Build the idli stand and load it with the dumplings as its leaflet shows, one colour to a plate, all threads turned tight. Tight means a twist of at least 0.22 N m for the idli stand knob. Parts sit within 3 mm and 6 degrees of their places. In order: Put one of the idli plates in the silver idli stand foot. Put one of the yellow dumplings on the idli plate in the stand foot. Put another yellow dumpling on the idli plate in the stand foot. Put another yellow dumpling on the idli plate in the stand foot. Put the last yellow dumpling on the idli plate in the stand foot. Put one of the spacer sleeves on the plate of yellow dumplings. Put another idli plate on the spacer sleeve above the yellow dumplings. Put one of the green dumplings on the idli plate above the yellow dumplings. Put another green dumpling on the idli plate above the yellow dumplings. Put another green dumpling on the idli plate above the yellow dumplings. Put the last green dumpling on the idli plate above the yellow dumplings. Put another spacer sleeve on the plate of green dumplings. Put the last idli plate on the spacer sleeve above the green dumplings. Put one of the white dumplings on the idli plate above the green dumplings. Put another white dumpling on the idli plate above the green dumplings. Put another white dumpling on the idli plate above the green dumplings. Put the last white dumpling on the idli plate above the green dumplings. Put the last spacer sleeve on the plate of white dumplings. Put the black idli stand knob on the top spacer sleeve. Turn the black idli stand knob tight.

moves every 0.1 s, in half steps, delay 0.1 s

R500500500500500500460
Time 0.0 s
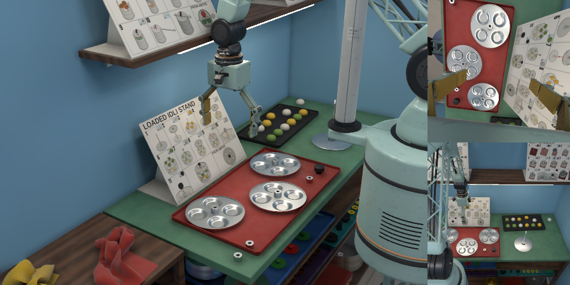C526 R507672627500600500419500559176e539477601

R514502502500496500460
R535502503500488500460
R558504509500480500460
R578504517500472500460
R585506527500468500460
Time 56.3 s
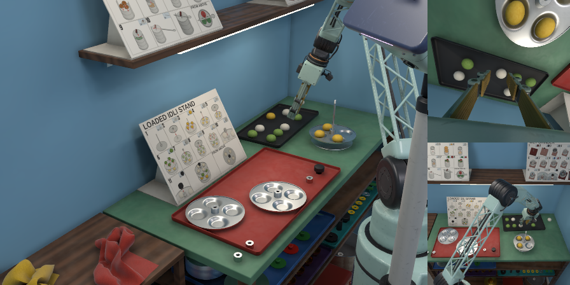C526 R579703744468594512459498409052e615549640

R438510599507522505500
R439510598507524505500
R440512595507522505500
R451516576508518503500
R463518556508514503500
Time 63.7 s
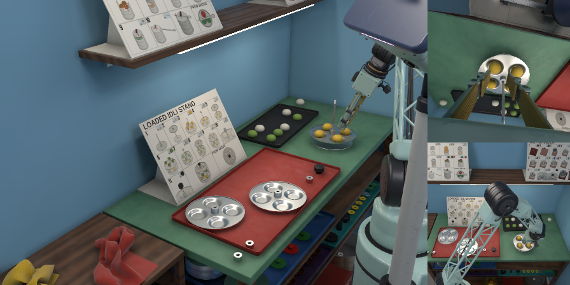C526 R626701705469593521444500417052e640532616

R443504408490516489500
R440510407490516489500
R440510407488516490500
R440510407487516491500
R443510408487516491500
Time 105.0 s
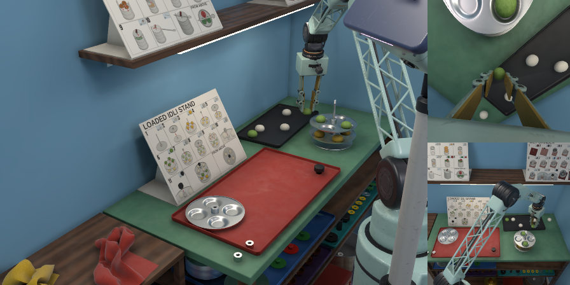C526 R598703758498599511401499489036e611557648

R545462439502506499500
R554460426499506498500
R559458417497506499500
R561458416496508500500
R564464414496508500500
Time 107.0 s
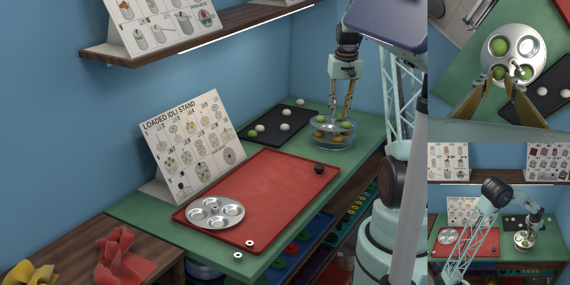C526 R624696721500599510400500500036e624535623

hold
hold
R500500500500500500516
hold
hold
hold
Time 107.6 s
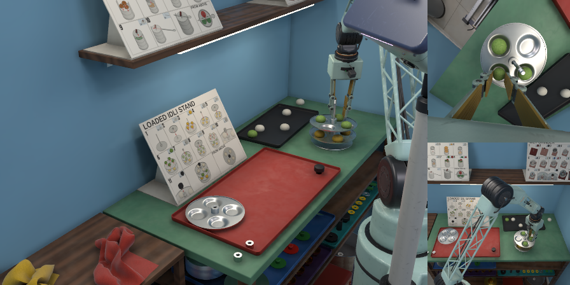C526 R624697721500599510400500500041e624536623

hold
hold
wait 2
R500500500500508500500
R502500499500518500500
R502500499500526500500
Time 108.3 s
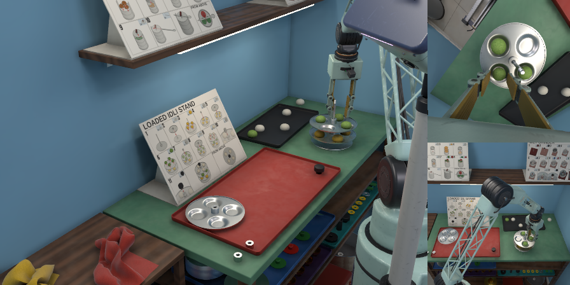C526 R624697721500599510400500504052e624536623

R500500500500532500500
R500500500500536500500
R500500500500536500500
R502500499500536500500
R502500499500536500500
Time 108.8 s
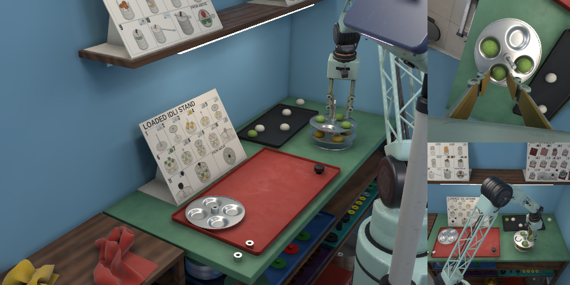C526 R624697721503599510406500534052e623536623

R502500499500536500500
R500500500499536498500
R500500500499536498500
R500500500500536500500
R500498500500536500500
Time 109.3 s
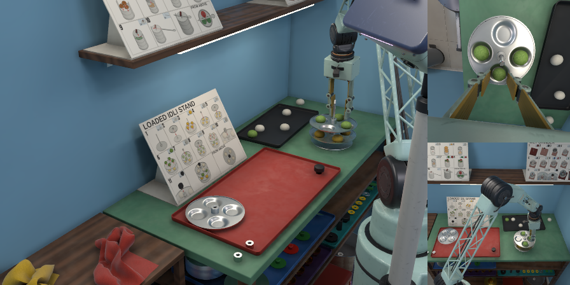C526 R625697721507599508423500564052e622536624

R500500500500536500500
R499500498500536500500
R501500497500536500500
R500500500500536500500
R502500499499536498500
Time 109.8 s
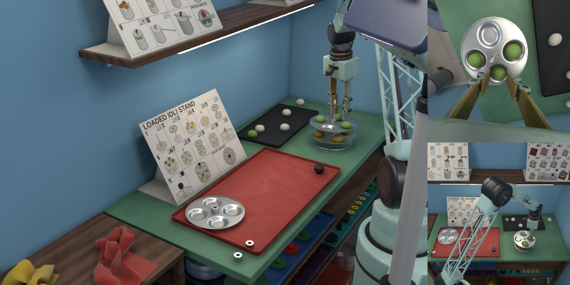C526 R625696721509599506449500586052e621537625

R502500499499536498500
R500500500500536500500
R500502500500536500500
R502502499500532500500
R502502499500524500500
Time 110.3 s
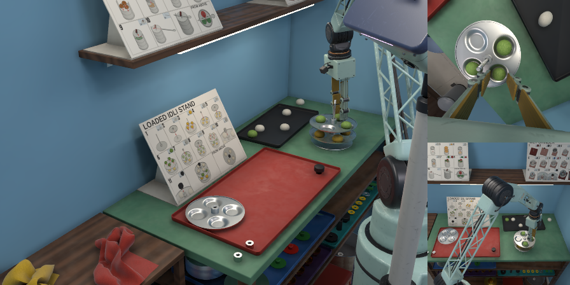C526 R625697721510599502481500598052e620538627

R501500497500518500500
R500500496
R501500493
R500500491
R500500491
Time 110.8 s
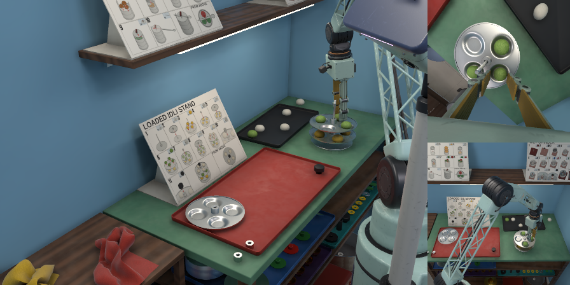C526 R625697720511599501491500600052e620538627

hold
hold
R501500502
R500500504
hold
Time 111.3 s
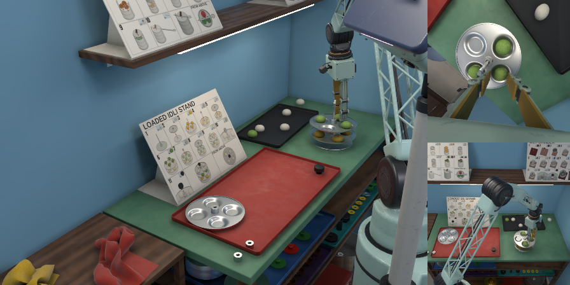C526 R625697719511599501491500600052e620538626

hold
hold
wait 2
R502476495
R506454486500494500500
R520452454501482497500
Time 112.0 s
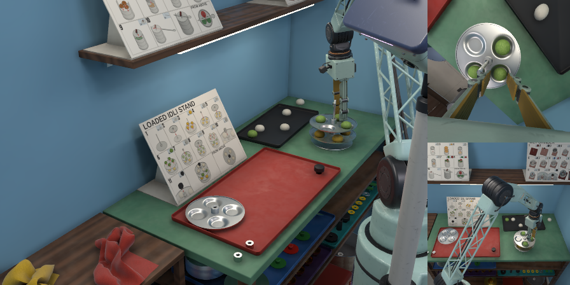C526 R625695719511599501491500600052e620537626

R531472424500470496500
R530486409501464493500
R520494411501462493500
R496498421499462494500
R476500429499462494500
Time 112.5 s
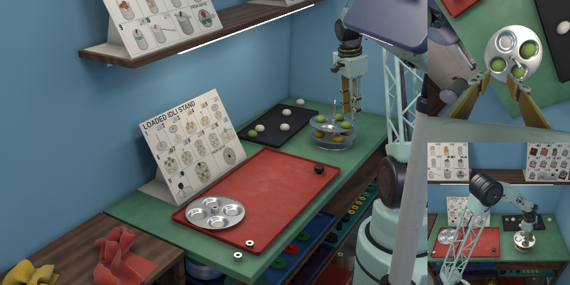C526 R631688701513599507465498594052e622526607

R445500445501462493500
R424502460501464493500
R410504481499464494500
R405510498500462496500
R403516517501462497500
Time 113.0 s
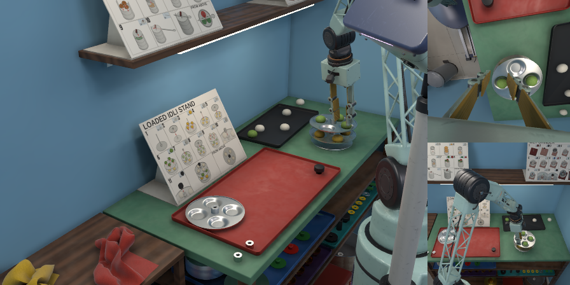C526 R616688688517598515435500576052e615521595

R405518530504462498500
R406520540504462500500
R407522547504462500500
R405524552505462502500
R404522555505462502500
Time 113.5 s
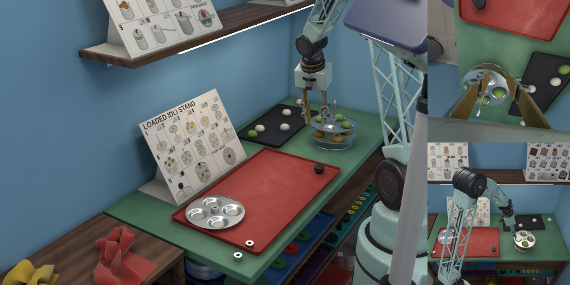C526 R592693695515596523413502549052e603524600

R405522552508460503500
R405524552508460503500
R408522553508460503500
R406522554509462504500
R406522554509462504500
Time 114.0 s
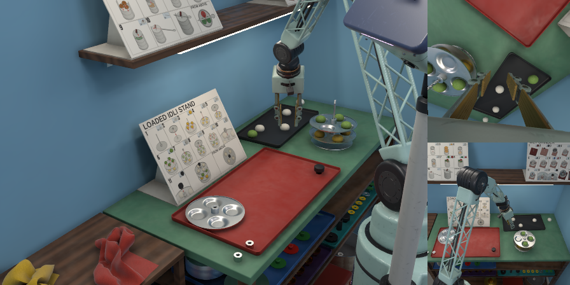C526 R566699709507595530401502515052e592531610

R407522551509460504500
R408522553509460504500
R412522551507462505500
R427524541507470505500
R448524531507478505500
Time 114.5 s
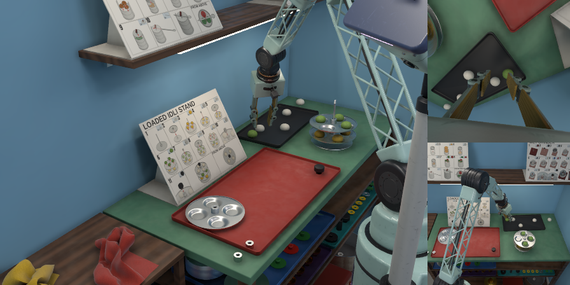C526 R542705722495593535402502480052e582540619

R472518516505488506500
R491510509
R501504502
hold
hold
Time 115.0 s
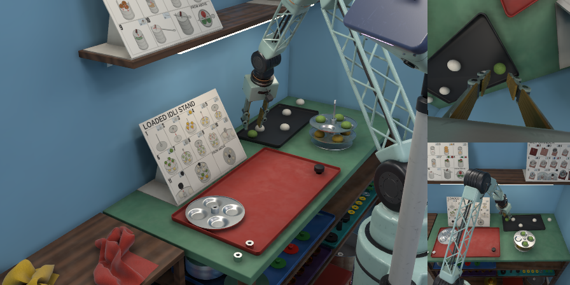C526 R534709726489592537404501470052e579543623

hold
R500514500
R500526500
R498534501
R500528500
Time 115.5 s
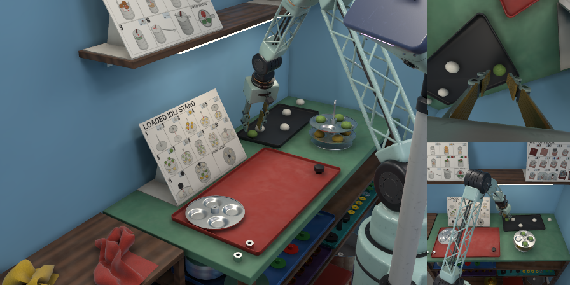C526 R535711726489592537404500471052e579544625

R500520500
R500510500
R500504500
hold
hold
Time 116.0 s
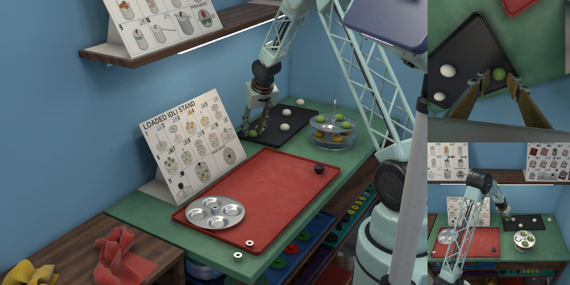C526 R534716726489592537404500470052e577547627

hold
R500500500500500500483
hold
hold
hold
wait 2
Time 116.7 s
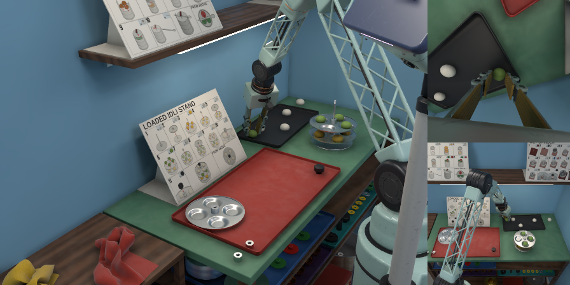C526 R534716726488592538404500470039e577547627

hold
hold
hold
hold
R502478499
R507456496500502500500
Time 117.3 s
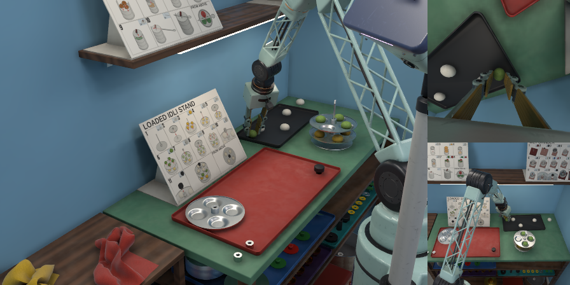C526 R534716726489592537404500470036e577547627

R531440487500510500500
R556444478500518500500
R579456469500526500500
R589468464497530499500
R593478462497532499500
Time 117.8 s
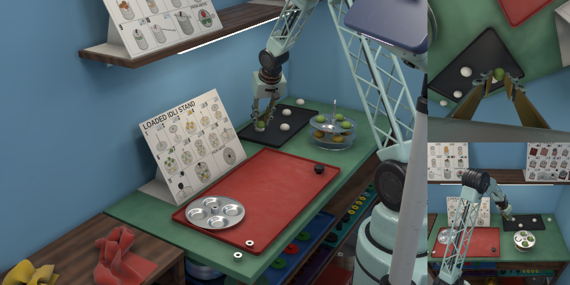C526 R545703722492592539402499482036e585537617

R596478463499534498500
R596478463498534496500
R595478461498534496500
R596478463498534496500
R595478461498532496500
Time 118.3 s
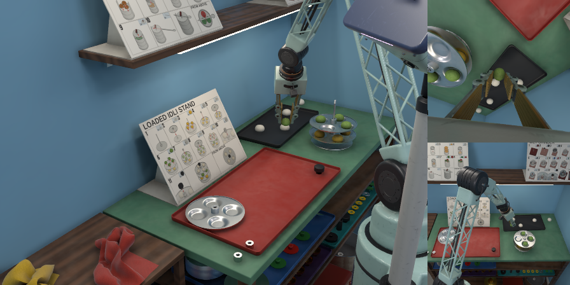C526 R570697712503592540401498511036e595529607

R594478464498532496500
R595478461498534496500
R593480462496534496500
R588482465496532496500
R573490472498526496500
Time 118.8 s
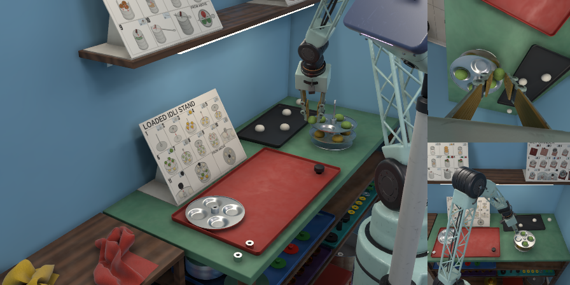C526 R595691702514592537408498539036e605523598

R555500479498520496500
R529504490
R507508496
hold
R500502500
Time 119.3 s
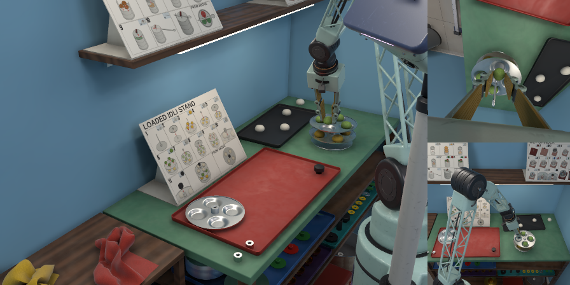C526 R607691697519592534414499552036e609521596

R500500500499502498500
R500500500
hold
R500502500
R498518501
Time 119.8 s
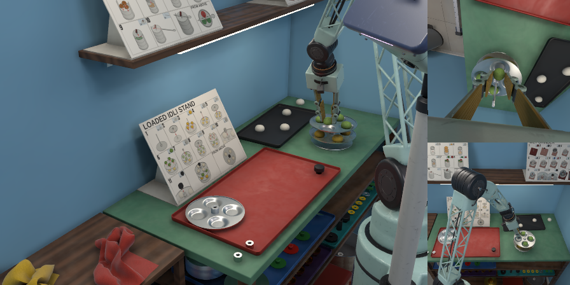C526 R607691697521592533415500553036e608522596

R499532498
R499528498
R499512498
R500502500
hold
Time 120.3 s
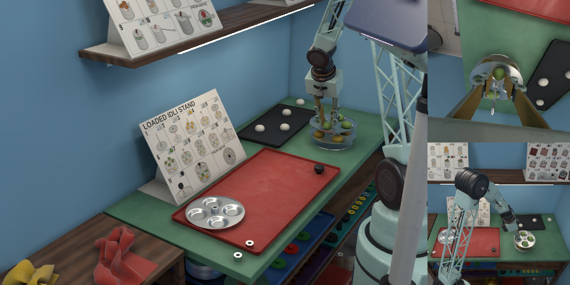C526 R607696697521592533415500553036e607524600

hold
hold
R500500500500500500516
hold
hold
hold
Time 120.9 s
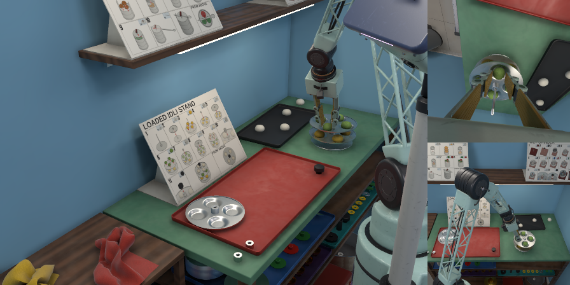C526 R607696697521592533415500552047e607524600

hold
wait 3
R490484489500498500500
R480470474
R460476446497496504500
R444498425496494504500
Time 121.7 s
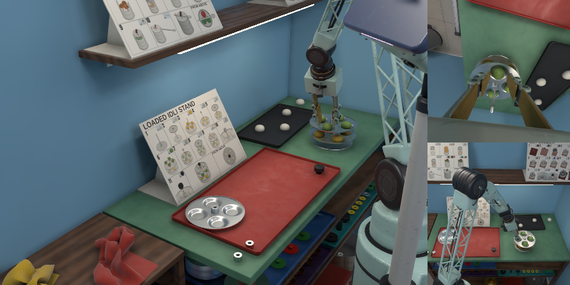C526 R605693694520592533414500552052e607522596

R434508410493492504500
R432510409493492504500
R432512409491492504500
R432514409489490505500
R431514407489490505500
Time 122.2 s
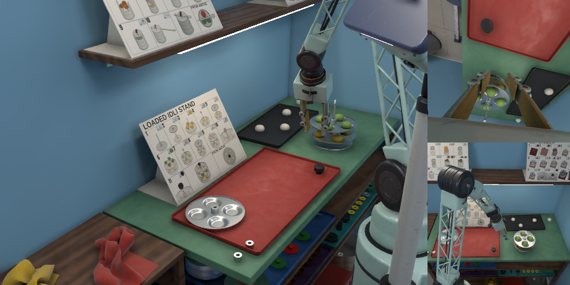C526 R588693672516593532411500546052e602518583

R431516407489492505500
R432516409489492505500
R434514408487492506500
R433514406487492506500
R433516406487492506500
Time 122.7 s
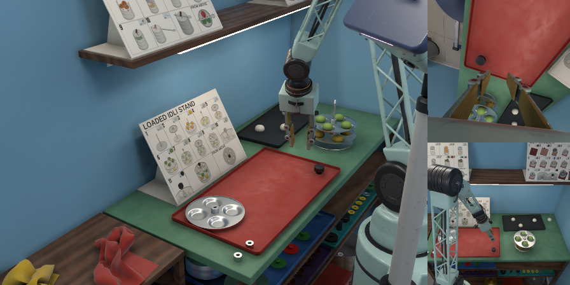C526 R570696649512595528408500539052e596516573

R433516406487492506500
R435514407487492505500
R436514404487490505500
R438516404487490506500
R443514401487492506500
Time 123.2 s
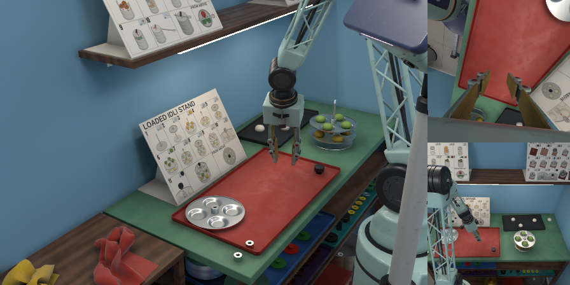C526 R553699624509597524405501532052e589515564

R447514399487492505500
R450514395485492505500
R454514395485492505500
R456514395487492505500
R458514394487492505500
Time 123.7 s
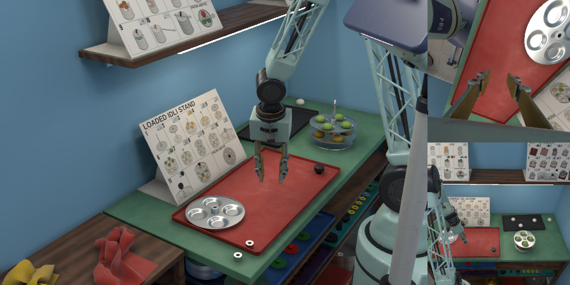C526 R539701598505598519403500525052e584515555

R458514394485490505500
R458512394484490504500
R457514392486492503500
R458514394486492503500
R458514394484492504500
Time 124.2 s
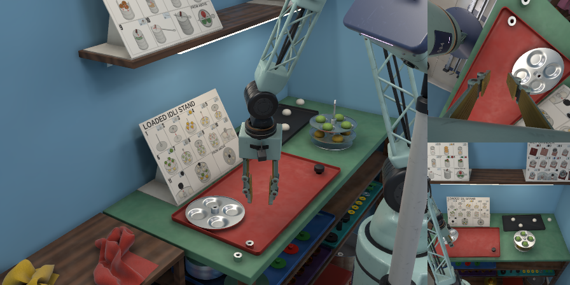C526 R527704570503599514402500518052e577515545

R458512394484492504500
R458512394486492503500
R458512394486492503500
R456514395485492501500
R460514399485492501500
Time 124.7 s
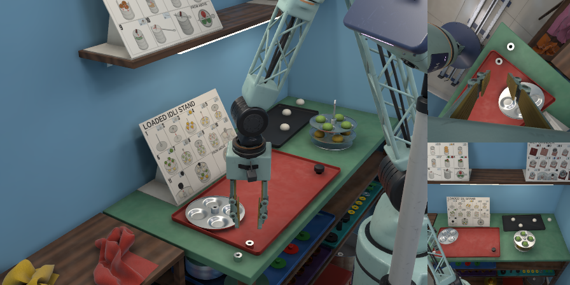C526 R516707542501600508401500511052e569517534

R466516419486494503500
R477518442487496502500
R488516468
R495510487
hold
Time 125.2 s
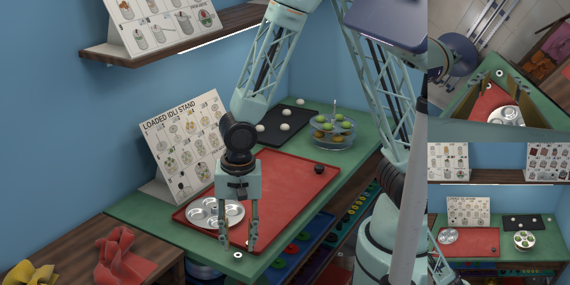C526 R508711524500600503400500506052e561521527

R500502500
hold
hold
R500514500
R500528500
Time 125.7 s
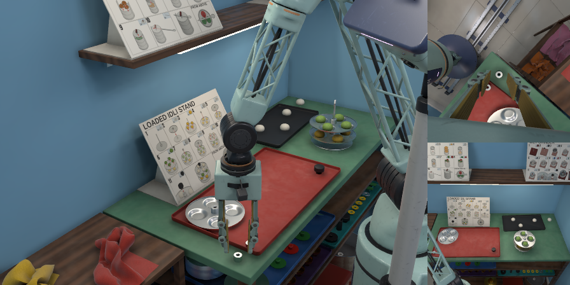C526 R508711524500600500400500506052e561521527

R497534499
R499528498
R499520498
R502510499
hold
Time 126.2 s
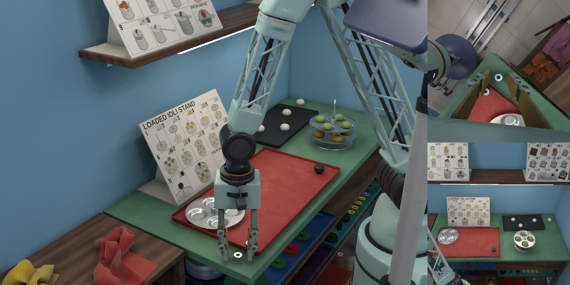C526 R508718523500600500400500506052e553525527

R500502500
hold
hold
R500500500500500500460
R500500500500500500460
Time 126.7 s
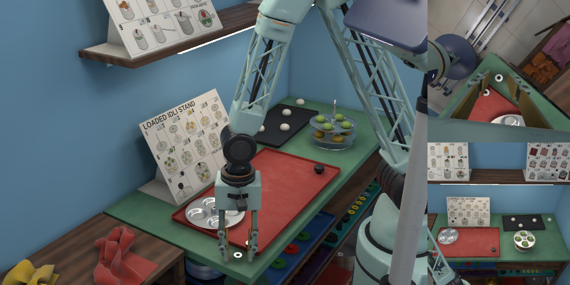C526 R508719523500600500400500506052e552525527

R500500500500500500460
R500500500500500500460
R500500500500500500472
hold
hold
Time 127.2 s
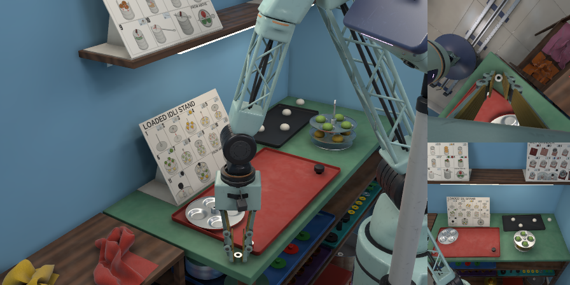C526 R508719523500600500400500506023e552525527

hold
R504478507
R513458521
R529454548
R542466575
R552472590
